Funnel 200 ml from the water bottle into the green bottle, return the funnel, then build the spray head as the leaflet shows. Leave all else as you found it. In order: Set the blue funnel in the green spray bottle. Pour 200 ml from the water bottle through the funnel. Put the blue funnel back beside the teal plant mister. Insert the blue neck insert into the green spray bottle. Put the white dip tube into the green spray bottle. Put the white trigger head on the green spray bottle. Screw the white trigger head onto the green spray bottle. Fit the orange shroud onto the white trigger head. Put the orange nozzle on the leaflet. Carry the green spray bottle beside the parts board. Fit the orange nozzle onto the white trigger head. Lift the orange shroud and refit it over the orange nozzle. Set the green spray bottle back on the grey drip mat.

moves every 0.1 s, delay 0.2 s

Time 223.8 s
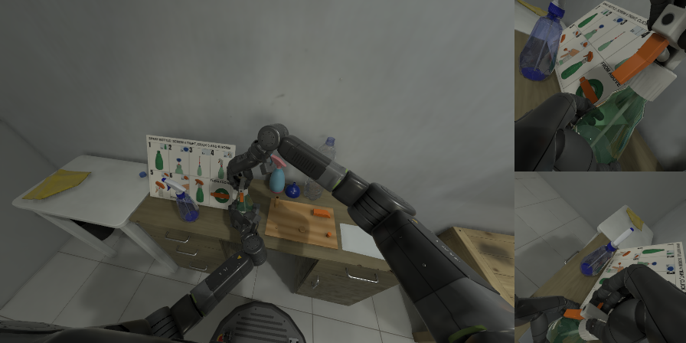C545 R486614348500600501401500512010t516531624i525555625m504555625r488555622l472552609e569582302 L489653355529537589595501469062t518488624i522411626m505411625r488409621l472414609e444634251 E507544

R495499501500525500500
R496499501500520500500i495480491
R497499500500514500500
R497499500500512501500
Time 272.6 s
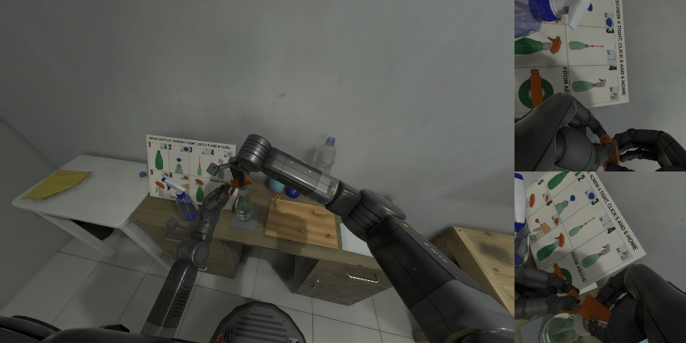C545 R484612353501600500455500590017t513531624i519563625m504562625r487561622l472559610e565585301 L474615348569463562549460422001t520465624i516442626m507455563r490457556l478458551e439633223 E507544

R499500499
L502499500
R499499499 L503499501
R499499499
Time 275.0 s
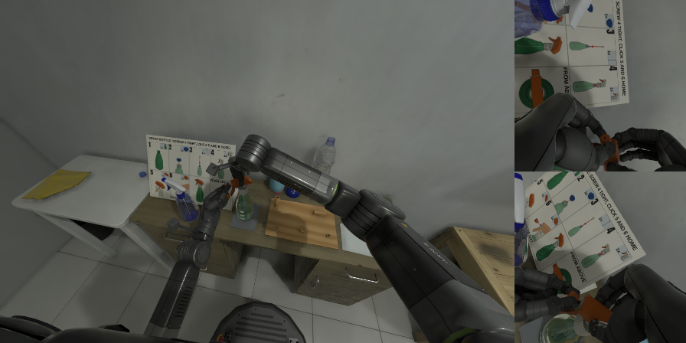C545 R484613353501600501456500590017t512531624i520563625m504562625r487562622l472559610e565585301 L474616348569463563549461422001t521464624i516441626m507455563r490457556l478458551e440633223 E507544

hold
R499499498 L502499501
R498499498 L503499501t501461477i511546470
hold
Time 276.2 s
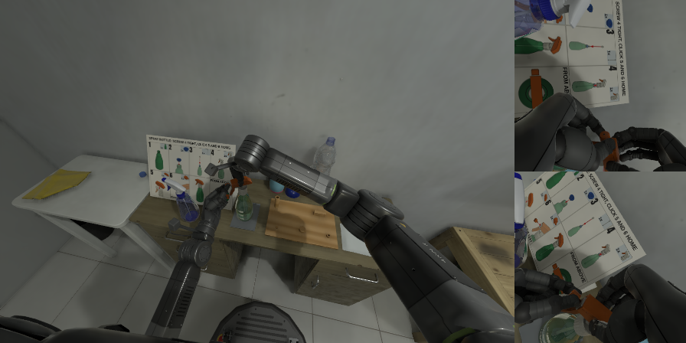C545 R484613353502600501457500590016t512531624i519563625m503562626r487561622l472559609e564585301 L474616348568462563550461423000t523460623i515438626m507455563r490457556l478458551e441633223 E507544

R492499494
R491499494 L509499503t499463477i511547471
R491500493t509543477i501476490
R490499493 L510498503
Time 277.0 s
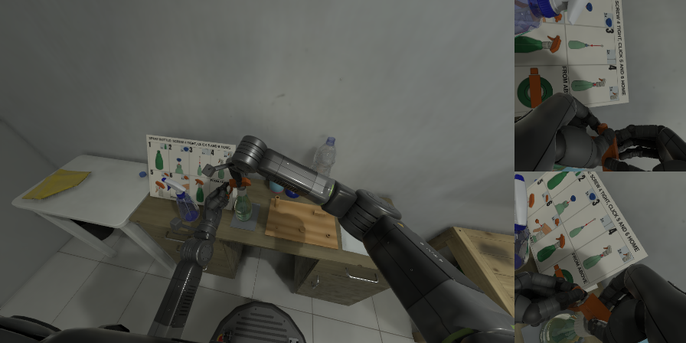C545 R482613352502600501457500590016t515532624i517565625m503562625r488558621l472559610e563585301 L475615349568462563550461423000t530449618i515434626m507455563r490457556l478458551e442633223 E507544

R492500495 Lt488479487i510545473
L508498502
R492500495t510544476i495477490r501493497 L509497502
L510497502
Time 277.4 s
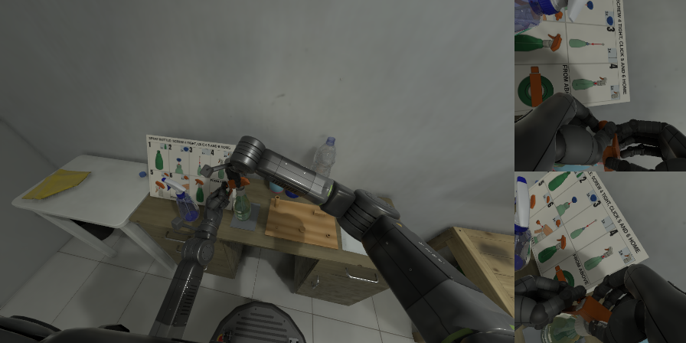C545 R481613351502600501457500590017t511530624i525562625m504562625r487560622l472559610e562585301 L476616349568463563550460423000t537444615i516442624m507455563r490457555l478458551e443633223 E507544

R491500494 L510496502
R490500494t510545476i494479491m501487494r500494498 L511496502
R489500494 L511496503
R490500494 L512496503
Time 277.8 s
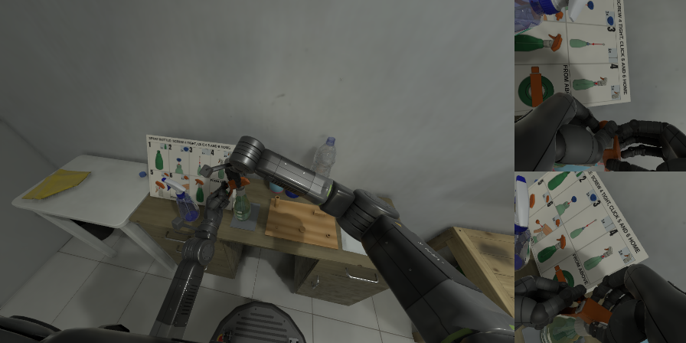C545 R481613351502600501457500590016t509529624i525560625m504561625r488561622l472559610e562585301 L476616349568463564550460423000t539444614i516444623m507455563r490457555l478458551e443633224 E507544

R490500493 L512495502
R489500493
L512494502
R488500493 L513494502t483484490i508538476
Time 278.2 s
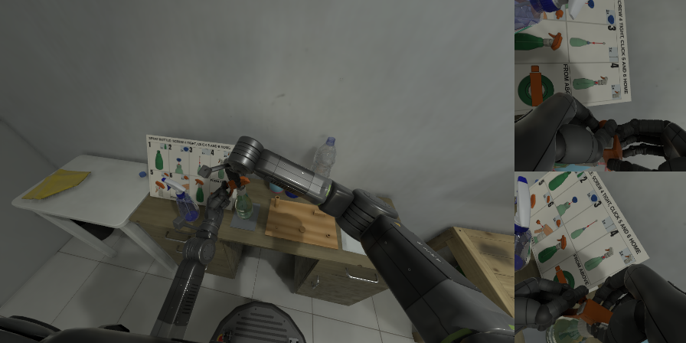C545 R481612351503600501457500590016t507529623i522560625m504561625r487561622l472559610e562585301 L477617349568463564550460423000t539441613i516445623m507455563r490457555l478458551e444633224 E507544

R501499500500500500500 L501499499500500500500t483490495i507531480
R502501502500500501500t519549477r501493497 Lt487497499i505522484
Rr501491497 Lt488502503i504517488
Rt517548477i498486493r501492497 Li504518487
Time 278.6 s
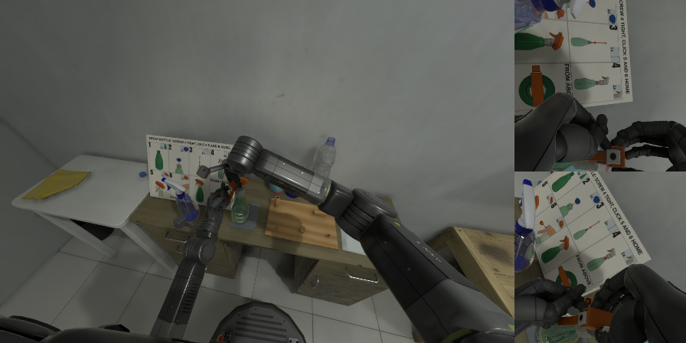C545 R480612350503600500456501590015t502526623i522553623m504559624r487563622l472559610e562585301 L476618350568464564550459424000t532431607i519460618m507455563r490457556l478458551e444633224 E507544

Rr501493498 Lt488500502i505519486
Rr501492497 Lt488499500i505520485
R500500500500500501500 Lt488498500i505521484
R501500501 L502496498t488499501i504520485
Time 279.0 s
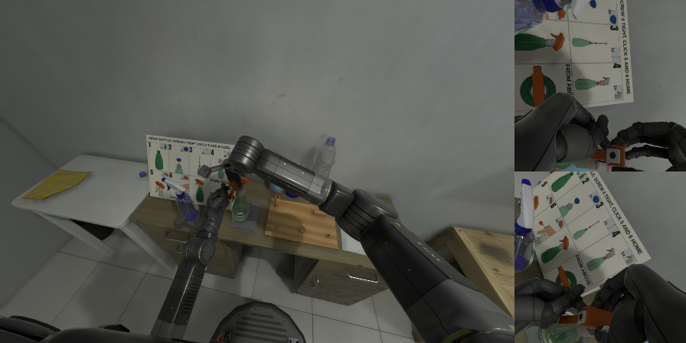C545 R480612350502600500456501590014t501527623i521553623m504559624r488564622l472559610e562585301 L476618350568464564551459424000t532432608i519460618m507455563r490457556l478458551e444633224 E507544

L501496498t488505506i502514490m500499498r500499498l500499499
R501500501 Lt488511509i500508494m500499497l500499498
R501500501501500500500 Lt488517512i499501498r500499498
Lt487523514i496495501m500499498r500499498l500499498
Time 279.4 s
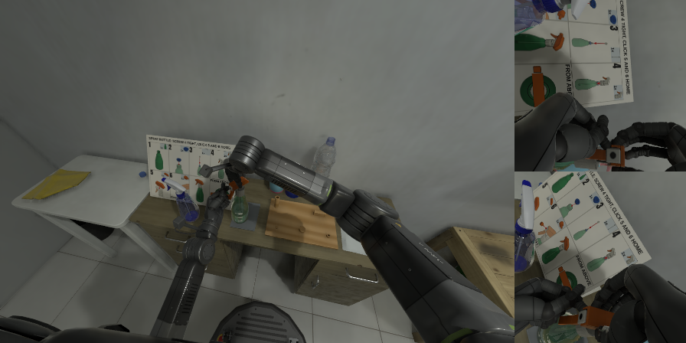C545 R480612351501600500456501590014t501527623i521554623m504559625r488564622l472559610e562585301 L476618350568464564550460424000t533433609i519459619m507454561r490456554l478457550e444633224 E507544

Lt486529516i494488504l500499499
Rt516546478i499484492m500488494r500492497 Lt487526515i493483504m500503514r500504512l501504511
R501500500500500500500 Lt490514508
L499499498t495510505i494487502
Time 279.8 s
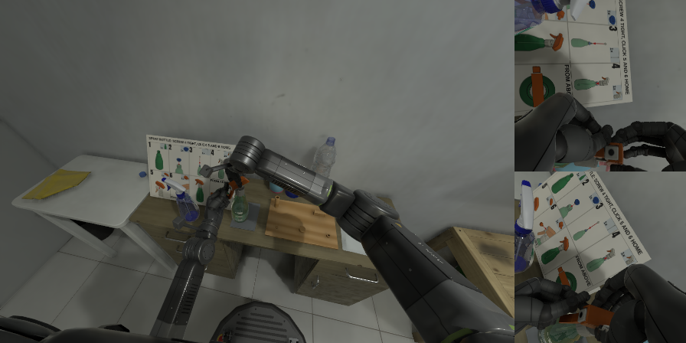C545 R481612351501600500456500590015t502528623i523555623m504560625r488564622l472559610e562585301 L476617350568464564550460423000t528449621i517451621m507455562r490457555l478458550e443633224 E507544

Rt514546478i494486493m501487494 L494498496t493520506i494488502m499499503r500499503
L488497492t493527505i494485501m500499501r500500502
L485495487t495528502i495487499m500500501r500500501
Ri497484492r501492497 L483492484t496524499
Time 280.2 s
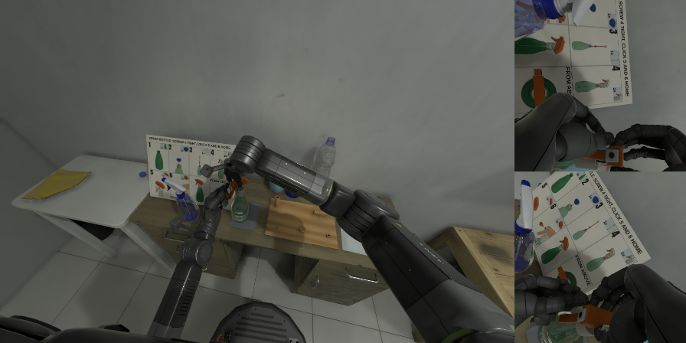C545 R480612351501600500455500589014t501528623i523554623m505560625r487565622l472559610e562585301 L473617348568464564551460424000t522457626i515433625m506456574r490460565l478461559e441633222 E507544

L484490483t496517498i496496499
L485490483t497507499
L488490485t498502500i497500500
Rt515544479i499482491 L490492488t499499500i498501500
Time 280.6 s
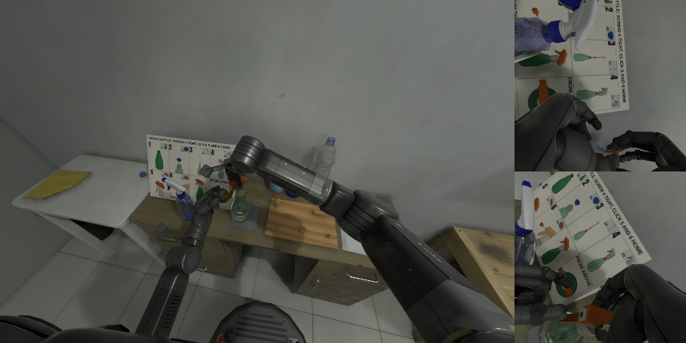C545 R480612351501600500455500589014t501528623i520556623m505560625r488565622l472559610e562585301 L466614342568464564550460424027t517482625i514424624m507457575r490460566l478461559e435630216 E507544

L492493491i499501501
L495495493
Ri493486493r500493498 Lt499499500
hold
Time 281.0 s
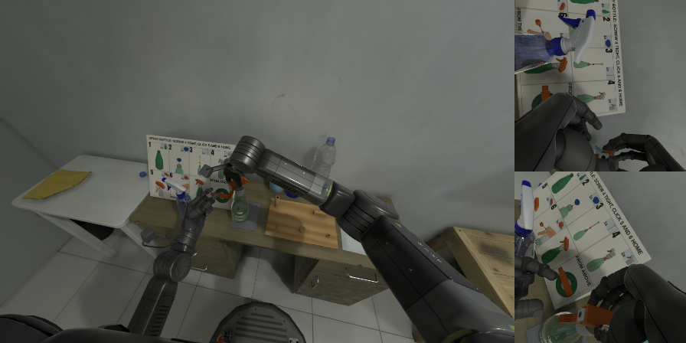C545 R481612351501600500456500590014t503528623i528553623m506560625r488565622l472559610e562585301 L463611337568464564550460424026t516481625i514424625m507457574r490460566l478461559e431628212 E507544

Ri493485492 L501499500
Ri496483491m499486493r500492497
hold
hold
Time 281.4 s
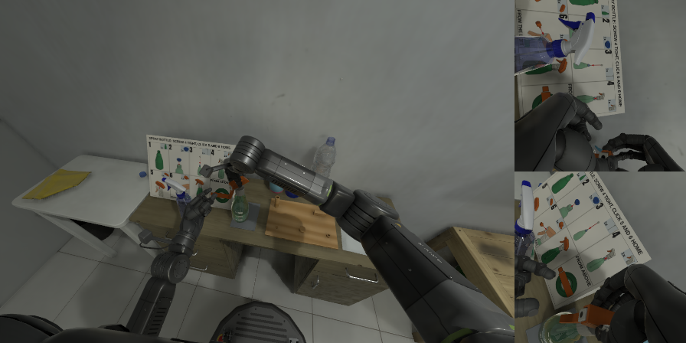C545 R480612351501600500455500590014t501529622i521556623m505560625r488565622l472559610e562585301 L462611337568464564550460424025t516481625i514424625m507457574r490460566l478461559e431628212 E507544

R502498500
R502496500
R504495500501501498500 Lt499500499
R505495500502502497500
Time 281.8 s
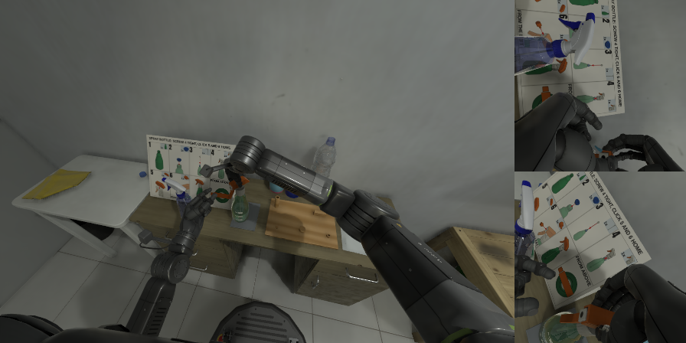C545 R481612351501600500456500590014t501529622i521556623m504561625r487565622l472559610e563585301 L462611337568464564550460424025t516481625i514424625m507457574r490460566l478461559e431628211 E507544

R505496500502503497500i498481490m501485493r501494498
R505498500502503497500
R504499500501502497500
R503500500501501498500 L501499500
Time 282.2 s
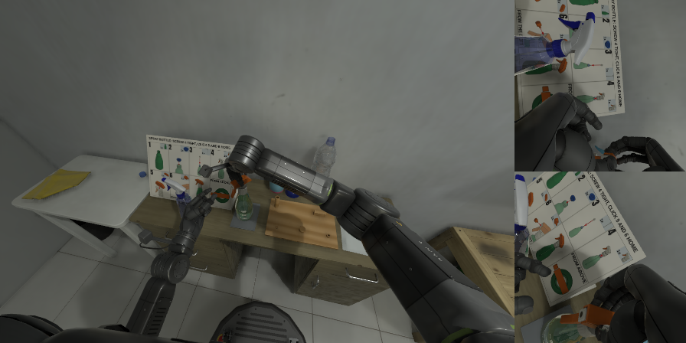C545 R483611351505600502459500591014t502529623i524555623m504561625r488565622l472559610e562584301 L462611337568464564550460424025t515480624i514424625m507457574r490460566l478461559e431628211 E507544

hold
Rt513544480i495483491
hold
hold
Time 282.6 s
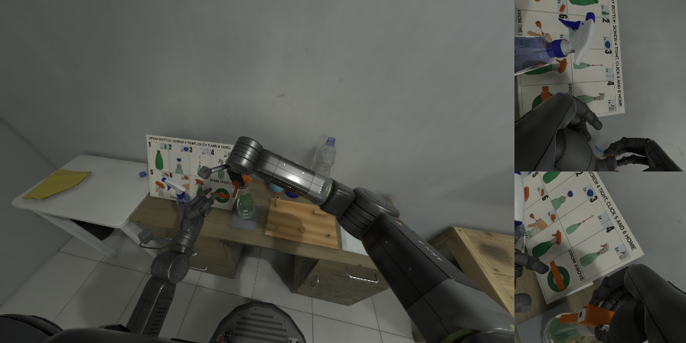C545 R483612351507600503460500591014t502529623i524555623m504561625r488566622l472559610e562584301 L462611337568464564550460424025t515481624i514424625m507457574r490460566l478461559e431628211 E507544

hold
hold
R501499499i497481490
R501500499
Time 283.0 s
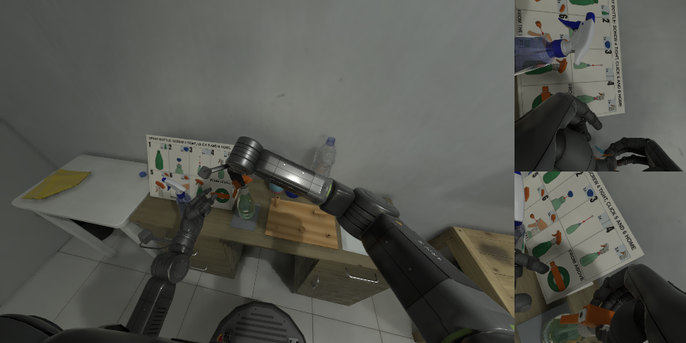C545 R483612351506600503460500591014t501529622i523555623m504561625r488566622l472559610e562584301 L462611337568464564550460424025t515481624i514424625m507457574r490460566l478461559e431628211 E507544

R501501500
R501501500
R501501500
R501502499
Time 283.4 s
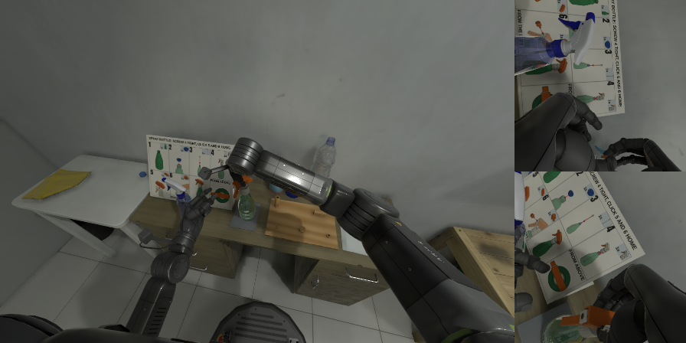C545 R483613351506600503460500591014t499529622i518555623m504560625r488566622l472559610e562585301 L462611337568464564550460424025t515481624i514424625m507457574r490460566l478461559e431628211 E507544

hold
R501498500
R501498500
hold
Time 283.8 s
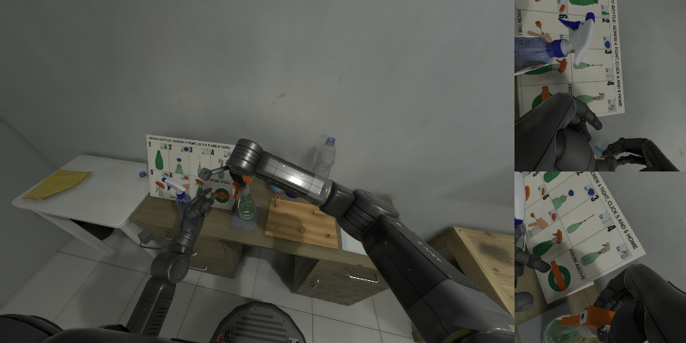C545 R483613351507600503460500591014t498529622i518555623m504560625r488566622l472559610e562585301 L462611337568464564550460423025t515481624i514424625m507457574r490460566l478461559e431628212 E507544

Rt517543481m501484492r500494499
hold
hold
R501499500t515540484i502481490m501486493
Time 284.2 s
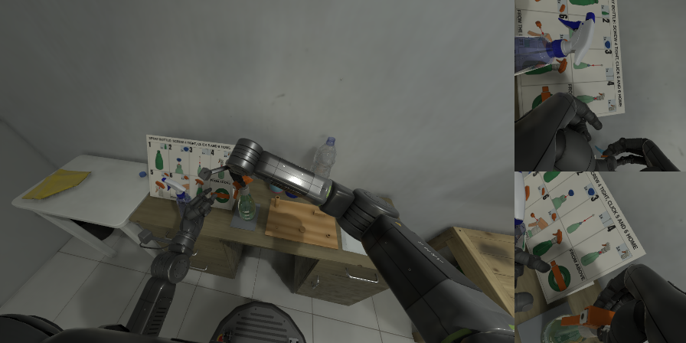C545 R483613351507600503460500591014t499529622i518555623m504560625r487566622l472559610e562585301 L462611337568464564550460424025t515481624i514424625m507457574r490460566l478461559e431628211 E507544

R501500500t507519495i501492496m500493497r500497499
Rt500499500i499500500m499500500r500501500
R501500499i499502500m499501500l500501500
Rt500499500i499502500m500502500r500502500l500503500
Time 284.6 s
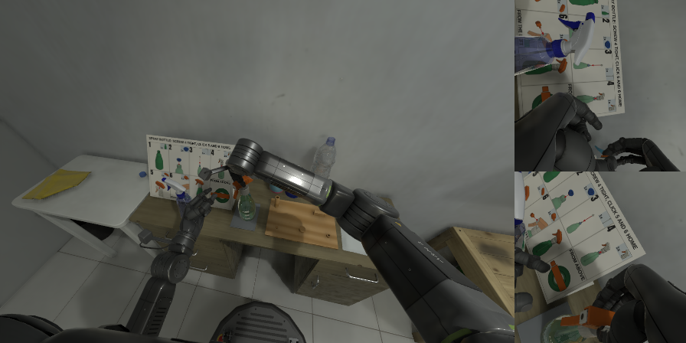C545 R483613351507600503460500591016t498527622i519556623m504561625r487566622l472559610e562585301 L462611337568464564550460424025t515481624i514424625m507457574r490460566l478461559e431628212 E507544

Rt501500500i500503500m501503500r500503500l500504500
Rt501498500i499504501m501504500r500504500l500505500
Rt509492501i501513502m500509500r500508500l500510500
Rt513488501i502518502m500514500r500512499l498517500
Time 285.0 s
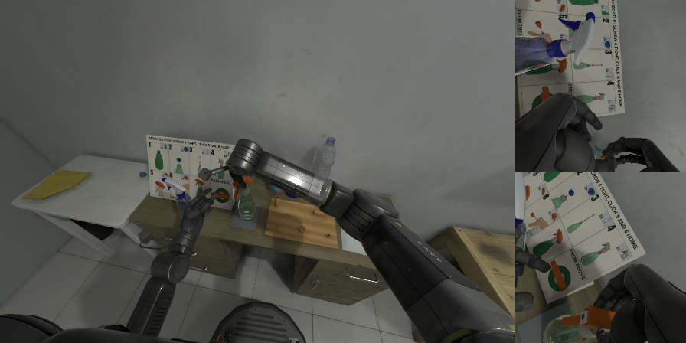C545 R483613351507600503460500591022t498525622i518559623m504564625r487570622l472563610e562585301 L462611337568464564550460424025t515481624i514424625m507457574r490460566l478461559e431628212 E507544

Rt515484501i502521501m500517500r500513499l500516500
Rt513486500i502515500r500511499l501514500
Rt505494500i501507500m500507500r500505500l502508499
Rt500500501r500501500l501504499
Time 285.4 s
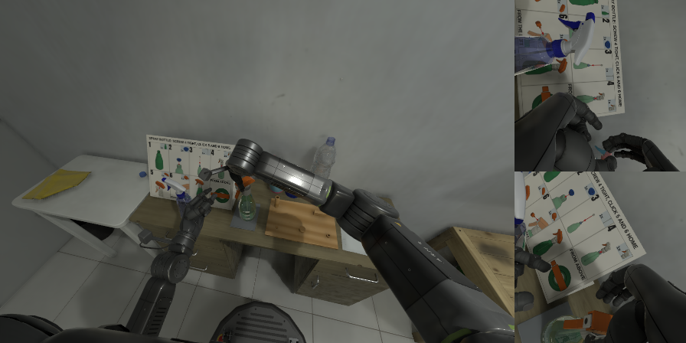C545 R483613351507600503460500591059t515508624i520582625m504582625r487584621l471583610e562585301 L462611337568464564550460424025t515481624i514424625m507457574r490460566l478461559e431628212 E507544

Rt498503501
Ri501500500
hold
hold
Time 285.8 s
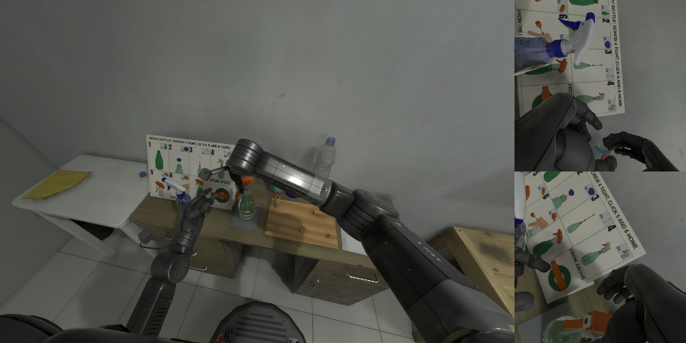C545 R483613351507600503460500591060t515509624i520584625m504584625r487585621l472586609e562585301 L462611337568464564550460424025t515481624i514424625m507457574r490460566l478461559e431628212 E507544

hold
hold
hold
hold
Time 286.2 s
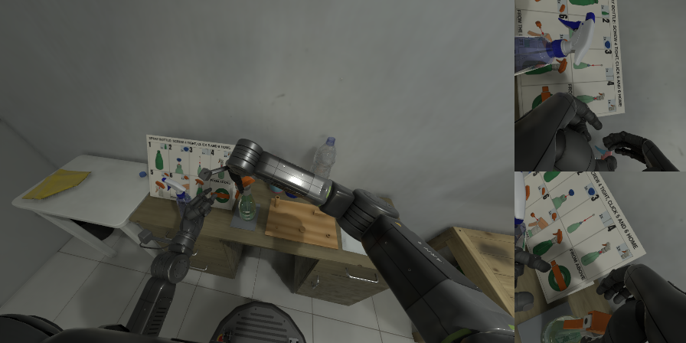C545 R483613351507600503460500591060t515509624i521584625m504584625r487585621l472587609e562585301 L462611337568464564550460424025t515481624i514424625m507457574r490460566l478461559e431628212 E507544

R501493500
R501484500
R501476500
R501472499
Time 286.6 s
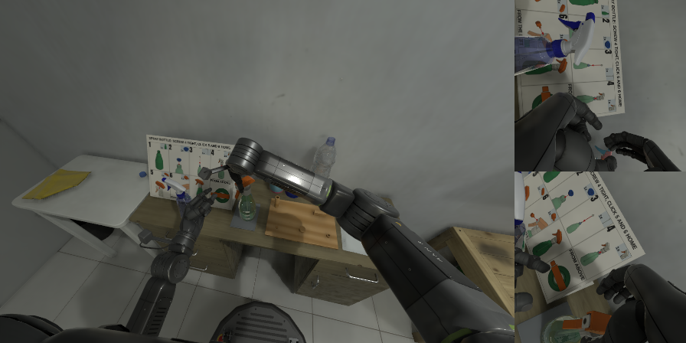C545 R483611351507600503460500592060t515509624i521584625m504584625r487585621l472587609e562584302 L462611337568464564550460424025t515481624i514424625m507457574r490460566l478461559e431628212 E507544

R501472500
R501474500
R501479500
R502484500
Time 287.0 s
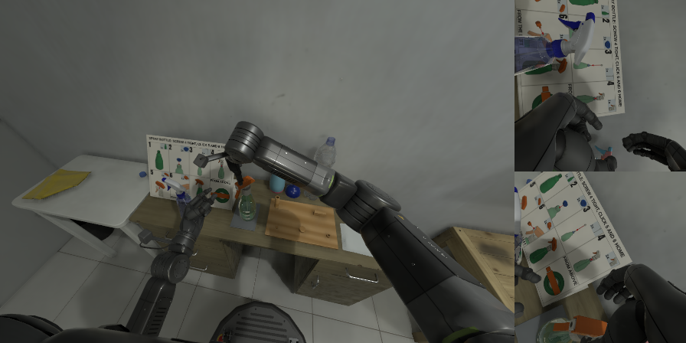C545 R483600351507600503459500591060t515509624i521584625m504584625r487585621l472587609e561579304 L462611337568464564550460423025t515481624i514424625m507457574r490460566l478461559e431628212 E507544

R501490500
hold
hold
hold
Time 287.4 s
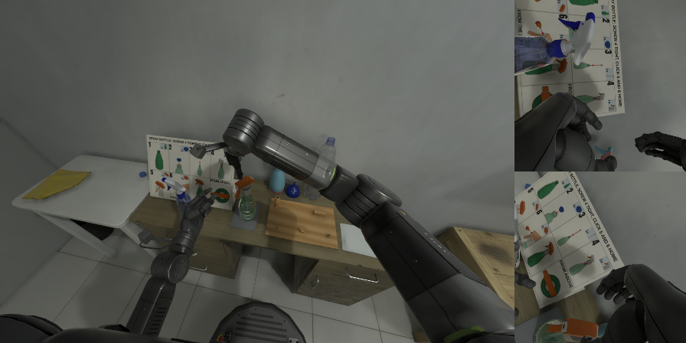C545 R483596351507600503460500591060t515509624i521584625m504584625r487585621l472587609e560576305 L462611337568464564550460424025t515481624i514424625m507457574r490460566l478461559e431628212 E507544

E511501
E534505
E567511
E599517
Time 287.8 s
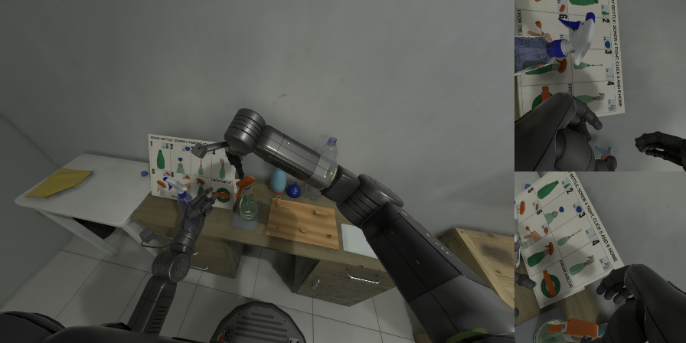C545 R489595352507600503464500593060t515509624i521584625m504584625r487585621l472587609e563576302 L467611339571464561547460421025t515481624i514424625m507457574r490460566l478461559e430628215 E509544

E626521
E642524
E645524
R501499499 E636523
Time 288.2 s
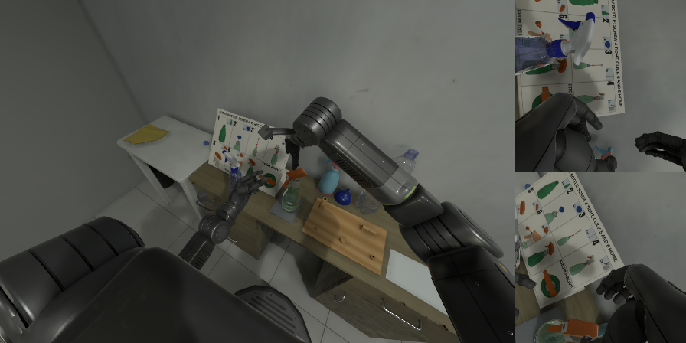C549 R547594345507600499511500599060t515509624i521584625m504584625r487585621l472587609e590574266 L522609343591464521505460409025t515481624i514424625m507457574r490460566l478461559e432626250 E537549

E614519
E583514
hold
hold
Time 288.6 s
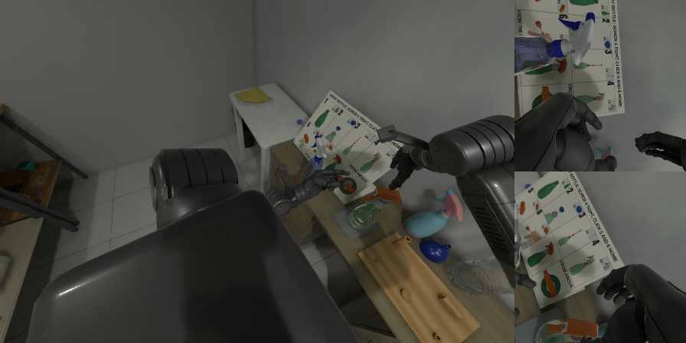C554 R599592307506600496559500580060t515509624i521584625m504584625r487585621l472587609e596573217 L576607318589464473458460418025t515481624i514424625m507457574r490460566l478461559e451625284 E567554

hold
hold
hold
hold
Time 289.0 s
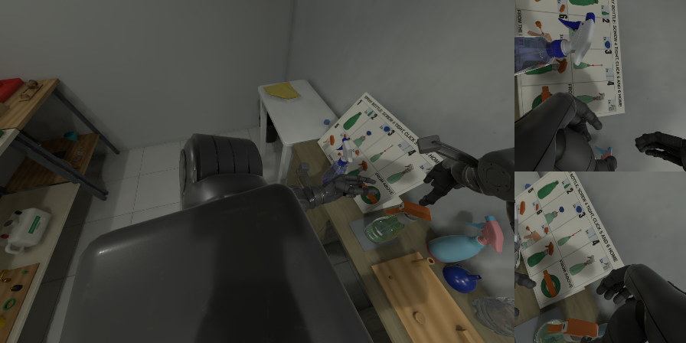C555 R604592300506600495565500576060t515509624i521584625m504584625r487585621l472587609e595573210 L583607313587464466453460422025t515481624i514424625m507457574r490460566l478461559e455625287 E571554

hold
E497501
E480503
E452508
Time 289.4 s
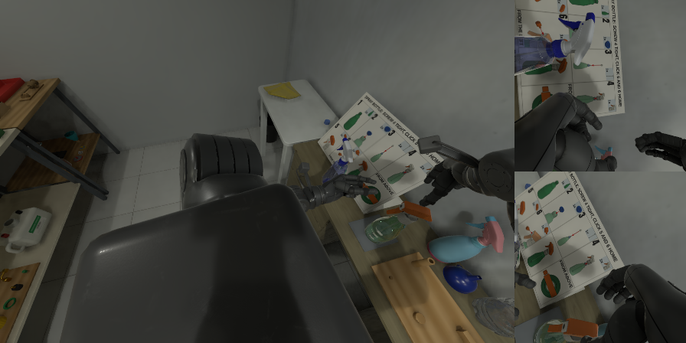C555 R604592300506600495565500576060t515509624i521584625m504584625r487585621l472587609e595573210 L582607313587464466453460422025t515481624i514424625m507457574r490460566l478461559e455625287 E571554

E418514
E388520
E366524
E355525
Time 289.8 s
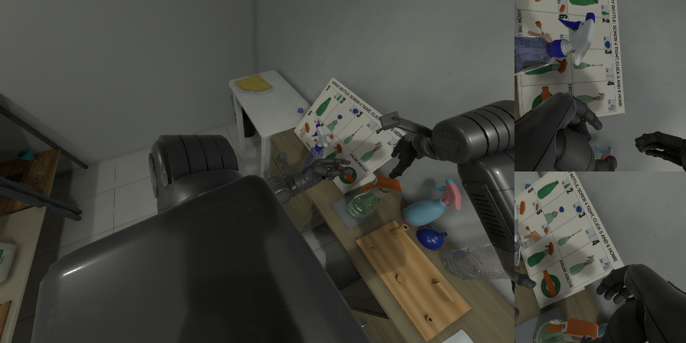C558 R580591327507600497541500591060t515509624i521584625m504584625r487585621l472587609e597572239 L556606333593464492477460411025t515481624i514424625m507457574r490460566l478461559e441624273 E555557

R501499499 E357525
E370523
E395518
E429512
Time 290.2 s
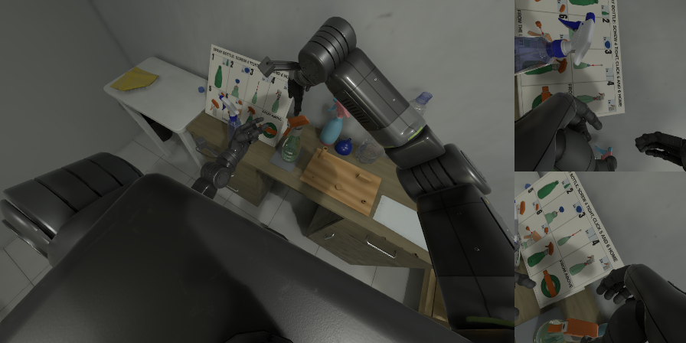C564 R511589358507600502481500598060t515509624i521584625m504584625r487585621l472587609e576570295 L488604348580464547532460414025t515481624i514424625m507457574r490460566l478461559e429622233 E520563

hold
hold
hold
hold
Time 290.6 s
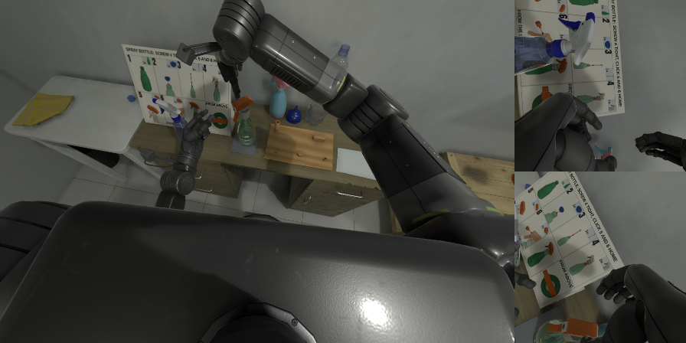C567 R481588357507600503458500591060t515509624i521584625m504584625r487585621l472587609e559569312 L461604343567464565552460424025t515481624i514424625m507457574r490460566l478461559e431621217 E506566

hold
hold
hold
E494498
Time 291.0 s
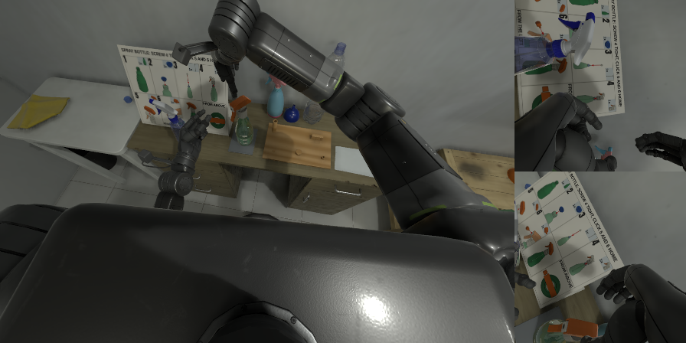C567 R480588357507600503458500591060t515509624i521584625m504584625r487585621l472587609e558569312 L460604342567464565552460425025t515481624i514424625m507457574r490460566l478461559e431621216 E506566

E476491
E448481
E416469
E387459
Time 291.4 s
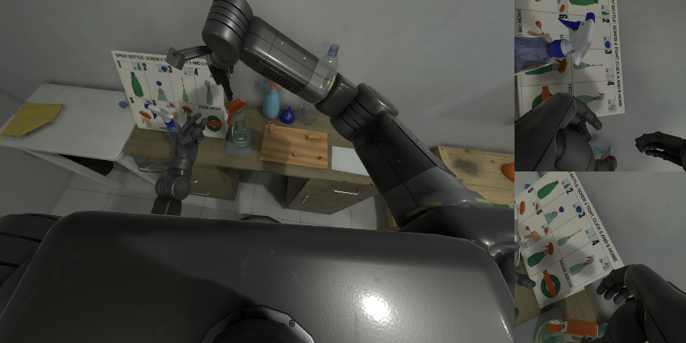C565 R470589354506600504450500587060t515509624i521584625m504584625r487585621l472587609e552570316 L451604338561464571558460429025t515481624i514424625m507457574r490460566l478461559e433622210 E501564

E363450
E348444
E341441
E343442
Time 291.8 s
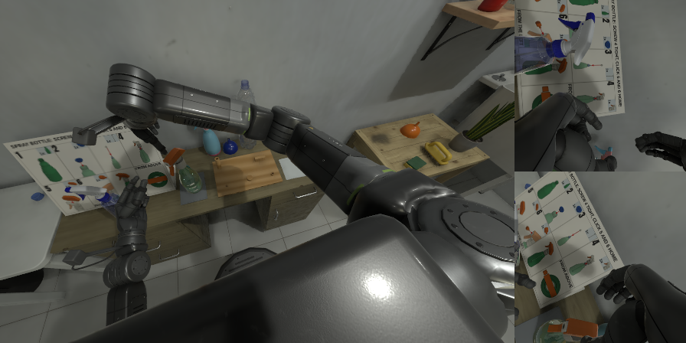C553 R413592318503600507413500549060t515509624i521584625m504584625r487585621l472587609e502573327 L405608294516464592586460469025t515481624i514424625m507457574r490460566l478461559e455625175 E470553

E354447
E374454
E402464
E435476
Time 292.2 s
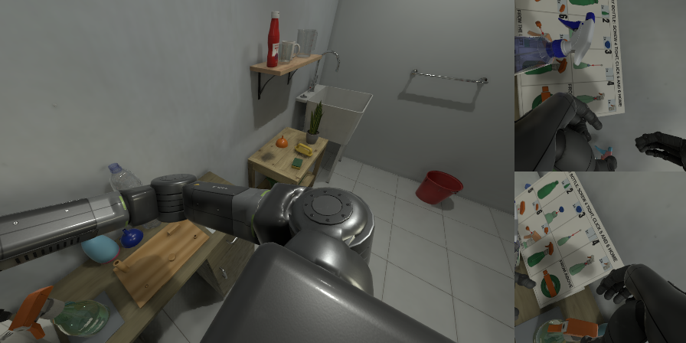C540 R378597244499600507401500486060t515509624i521584625m504584625r487585621l472587609e444578305 L386613220457464583587460528025t515481624i514424625m507457574r490460566l478461559e498630155 E433539

hold
hold
hold
hold
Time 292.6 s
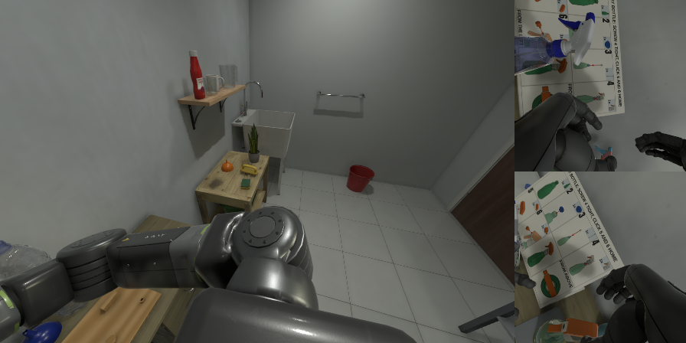C535 R377599216497600507406500465060t515509624i521584625m504584625r487585621l472587609e428580290 L390615194440464571579460546025t515481624i514424625m507457574r490460566l478461559e514632156 E420534

hold
hold
hold
E506501
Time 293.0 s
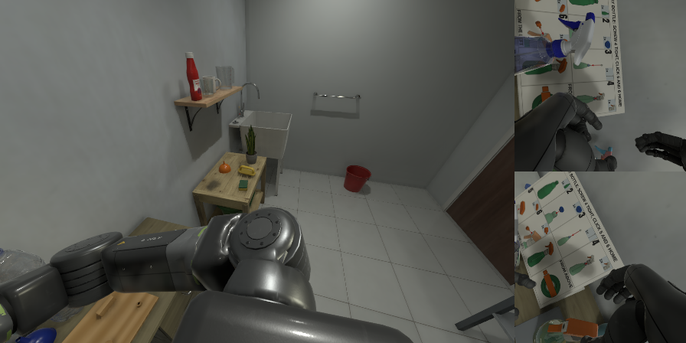C535 R377599215497600507407500464060t515509624i521584625m504584625r487585621l472587609e428580290 L390615194440464571579460546025t515481624i514424625m507457574r490460566l478461559e514632156 E420534

E523503
E550506
E581510
E610513
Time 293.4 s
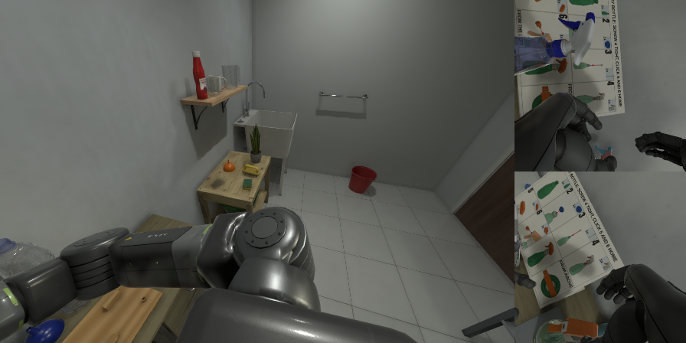C535 R377599225498600507404500472060t515509624i521584625m504584625r487585621l472587609e433580296 L388614203446464576582460540025t515481624i514424625m507457574r490460566l478461559e508632155 E425535

E634516
E652518
E662520
E664520
